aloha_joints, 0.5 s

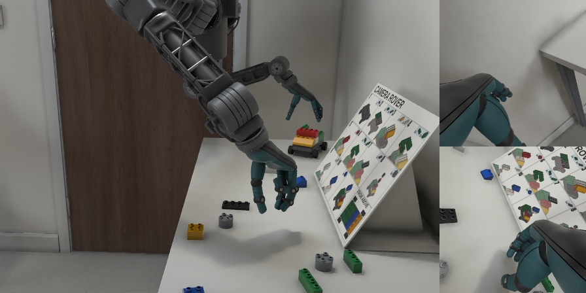R joints 55 106 -94 83 148 -42 -103, 309 -692 70, 5 -20 -98, 74 66 -10, 30, tips 15 24 124, 23 69 125, 6 70 125, -10 40 66. L joints -27 11 -4 139 1 -74 11, 360 232 41, 1 0 -100, -100 0 -1, 96, tips 15 12 123, 21 -106 124, 4 -106 125, -13 -107 122. Torso joints 305. Base. Camera 359 -1556 449, -17 94 -29, 98 18 1
[-0.478, 0.190, -0.063, 2.427, 0.019, -1.290, 0.193, 1.00, 0.015, 0.012, 0.123, 0.021, -0.106, 0.124, 0.004, -0.106, 0.125, -0.013, -0.107, 0.122, 0.955, 1.850, -1.633, 1.452, 2.580, -0.730, -1.793, 0.32, 0.015, 0.024, 0.124, 0.023, 0.069, 0.125, 0.006, 0.070, 0.125, -0.010, 0.040, 0.066, 0.305, 0.000, 0.000, 0.000]

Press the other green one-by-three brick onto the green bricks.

[-0.477, 0.190, -0.063, 2.427, 0.020, -1.290, 0.193, 1.00, 0.015, 0.012, 0.123, 0.021, -0.106, 0.124, 0.004, -0.106, 0.125, -0.013, -0.107, 0.122, 0.972, 1.543, -1.535, 1.034, 2.535, -0.686, -1.577, 0.31, 0.015, 0.024, 0.124, 0.023, 0.069, 0.125, 0.006, 0.070, 0.125, -0.010, 0.040, 0.065, 0.304, 0.000, 0.000, 0.000]
